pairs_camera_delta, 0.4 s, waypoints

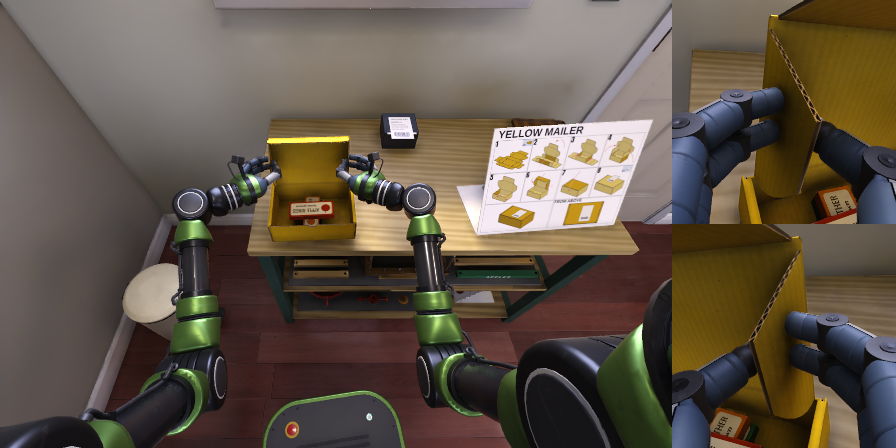R 35 -164 823, -38 -60 70, 93 -24 30, 1, tips 0 -9 144, 12 9 144, -12 10 145. L -175 -158 819, 32 -62 72, 95 18 -26, 0, tips 0 9 144, 12 -8 145, -12 -9 145. Base. Head -8 55. Camera 764, 0 -57 -82

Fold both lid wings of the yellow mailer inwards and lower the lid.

R: position x=-1 y=+16 z=-2 rotation rx=+2.6 ry=-0.1 rz=+0.8 grip=-1 thumb thumb_x=+0 thumb_y=+4 thumb_z=-2 index index_x=+0 index_y=-4 index_z=-1 middle middle_x=+0 middle_y=-5 middle_z=-2 | L: position x=+3 y=+15 z=+0 rotation rx=+2.6 ry=+0.4 rz=-0.3 grip=-1 thumb thumb_x=+0 thumb_y=-5 thumb_z=-2 index index_x=+0 index_y=+4 index_z=-1 middle middle_x=+0 middle_y=+6 middle_z=-3 | base forward=+0 left=+0 turn_left=+0.0
